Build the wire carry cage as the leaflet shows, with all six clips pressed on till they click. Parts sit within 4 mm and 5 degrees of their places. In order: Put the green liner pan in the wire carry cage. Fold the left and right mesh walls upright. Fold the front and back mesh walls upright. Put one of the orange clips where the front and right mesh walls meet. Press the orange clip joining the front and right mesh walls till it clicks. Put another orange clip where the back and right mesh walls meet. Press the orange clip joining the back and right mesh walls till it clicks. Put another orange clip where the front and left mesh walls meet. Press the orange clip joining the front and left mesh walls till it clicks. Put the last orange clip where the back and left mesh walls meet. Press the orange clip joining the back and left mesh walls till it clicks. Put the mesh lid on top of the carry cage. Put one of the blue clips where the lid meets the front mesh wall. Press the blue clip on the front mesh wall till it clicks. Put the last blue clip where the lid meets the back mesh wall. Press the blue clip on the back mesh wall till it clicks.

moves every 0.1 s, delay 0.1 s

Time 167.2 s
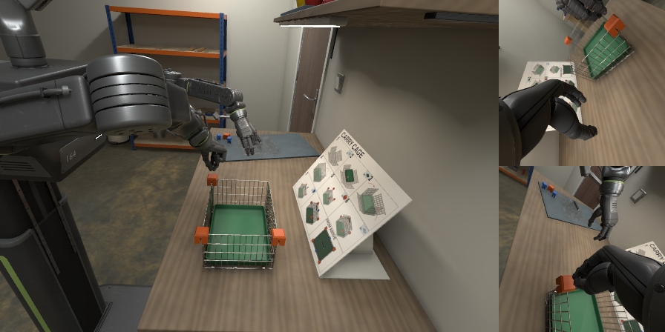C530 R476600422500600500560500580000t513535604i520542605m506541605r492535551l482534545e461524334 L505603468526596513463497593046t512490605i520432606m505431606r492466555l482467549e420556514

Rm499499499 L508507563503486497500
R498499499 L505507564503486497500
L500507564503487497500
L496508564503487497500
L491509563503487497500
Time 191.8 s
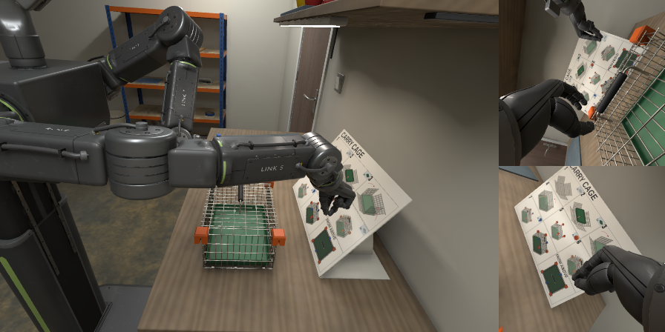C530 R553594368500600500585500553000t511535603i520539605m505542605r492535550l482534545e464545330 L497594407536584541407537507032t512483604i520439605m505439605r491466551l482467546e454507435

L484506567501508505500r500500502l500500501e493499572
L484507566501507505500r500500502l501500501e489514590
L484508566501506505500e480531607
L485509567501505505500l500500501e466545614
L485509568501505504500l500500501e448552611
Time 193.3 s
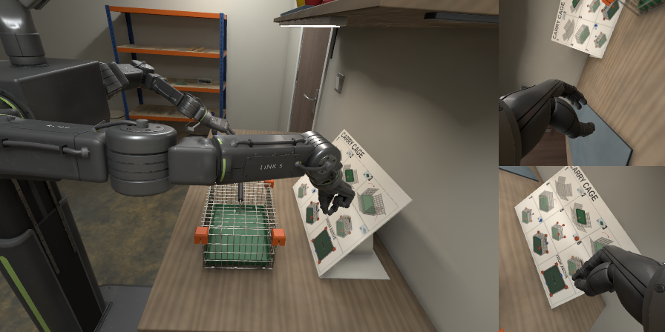C530 R553594368500600500585500553000t511535603i520539605m504541605r492535550l482534545e464544330 L480607495523589540403516519033t512484604i520438605m505438605r491466555l482467550e389551522

L486511565502491505500
L487510565502489505500
Rm501499499 L486511564502488505500
L486512564502487504500
L486513564501487504500e500500500
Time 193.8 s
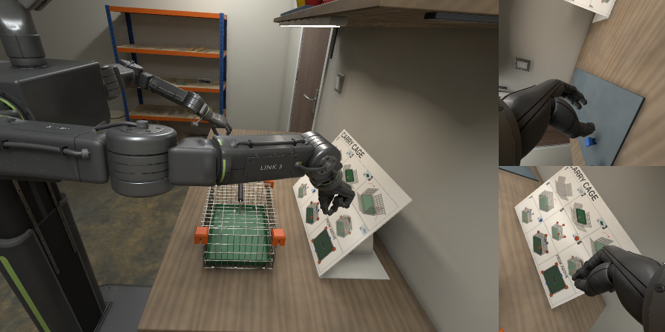C530 R553594368500600500585500553000t511535603i520539605m504541605r492535550l482534545e464545330 L474612524510589544400509504033t512484604i520438605m505438605r491466555l482467550e377551521

L487514564501486504500e505500501
L487515563501486505500e509500501
L488515561501486505500e514499502
L489514552501487504500
L491513540501490503500
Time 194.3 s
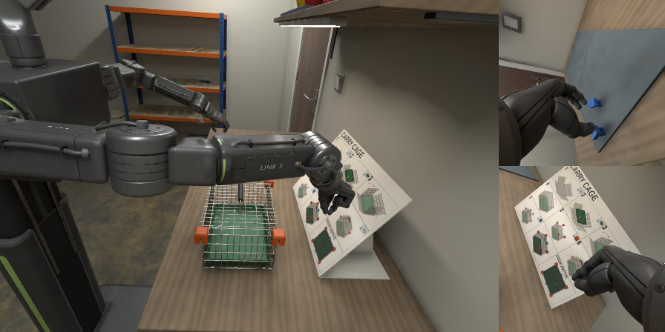C530 R553594368500600500585500553000t511534603i520539605m505541605r492535550l482534545e464545330 L469619552494589545401502484033t512484604i520438605m505438605r491466555l482467550e379551522

L494509525501494502500
L497506512501497501500
hold
hold
hold
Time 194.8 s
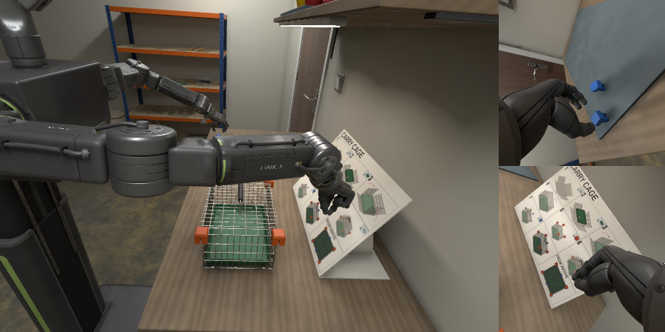C530 R553594368500600500585500553000t511535603i520540605m505541605r492535550l482534545e464545330 L467623561489588545403500476033t512484604i520438605m505438605r491466555l482467550e383550522

Ri500501500
hold
L500499498
hold
hold
L499498498
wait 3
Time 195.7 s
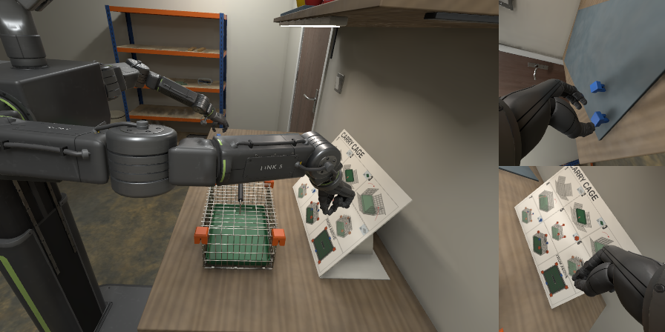C530 R553594368500600500585500553000t511534603i519539604m505541605r492535550l482534545e464545330 L467623561489588546403500476033t512484604i520438605m505438605r491466555l482467550e383550522

L498507504
L496516508
L496521511
L496520510t501497500i500501500m501502500
L497514507t501495500i500504500m501504500
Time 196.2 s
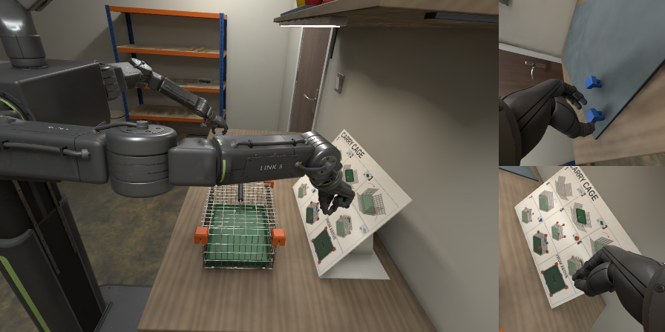C530 R553594368500600500585500553000t511534603i519539604m505541605r492535550l482534545e464545330 L466629564489588546403500476033t512484604i520438605m505438605r491466555l482467550e386550522

L497508503
L498503501t500496500i500504500m500504500
Lt500496500i500503500m500504500
Li500503500m500504500
Ri501502500 Lt500496500i500503500m500504500
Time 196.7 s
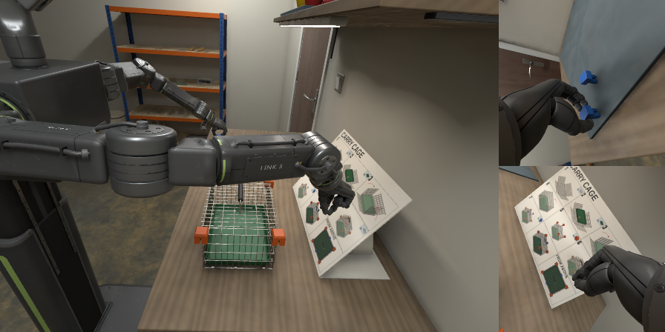C530 R553594368500600500585500553000t511534603i519539604m505541605r492535550l482534545e464545330 L466632566489588546403500476022t513478604i520443605m506444605r491466555l482467550e389550522

Li500503500m500504500
Lt500499500i500503500m500504500
Lt500501500i500502500m500499500
L499497498t500495499i500501500m500501500
L503490491t501488497i500502499m499503498r500500498l500500498
L509481481t501484496i499504499m499506498
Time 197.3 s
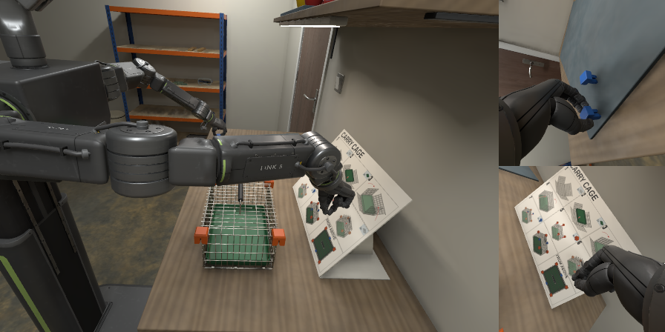C530 R553594368500600500585500553000t511534603i520539604m505541605r492535550l482534545e464545330 L466632566489588546403500476018t513477605i520446605m506446605r491466555l482467550e389550522

L515475466t501487496i499505498r500500497
L520474454500501500500i499507498m500507497l501500498
L523475446500502500500m500508497r500500498
L523477442500502500500r500500498l501500498
L522479441500503500500m500507498r500500498l500500498
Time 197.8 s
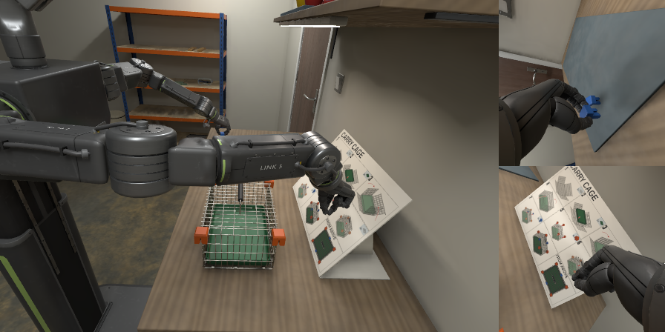C530 R553594368500600500585500553000t511534603i520539604m505541605r492535550l482534545e464545330 L473623551489588546403500477016t513474604i520446605m505446605r491466552l482467547e387549522

L520481440
L518482439500502500500i499506499r500500498l500500498
L516483438500502500500
L515484438500503500500
L514484438r500499498l500499499
